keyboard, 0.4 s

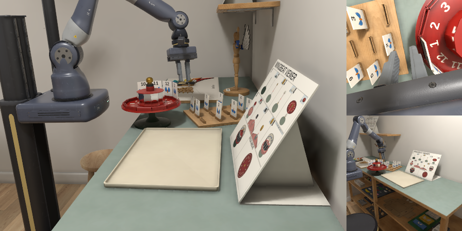R 34 224 1298, 6 97 -21, -95 -1 -31, 20. Base. Camera 398, -1 28 96, 100 5 0

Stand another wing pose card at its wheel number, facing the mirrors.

> d40 f52 s4 i10 e3 j3
